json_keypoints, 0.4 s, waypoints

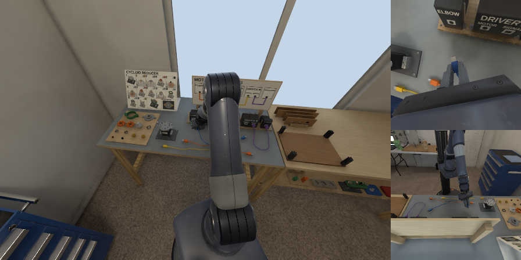R 623 -102 76, 44 1 -90, 2 -100 0, 14. Base. Camera 16 127 762, 63 -23 -74, -33 -94 0
{"arm": {"points": [571.0, -103.5, 184.3, 622.9, -84.8, 76.4, 623.8, -118.5, 76.3]}, "base": [0.0, 0.0, 0.000]}

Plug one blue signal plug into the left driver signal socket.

{"arm": {"points": [568.9, -180.3, 176.9, 621.6, -187.6, 68.9, 614.8, -206.4, 68.7]}, "base": [0.1, -0.1, 0.000]}
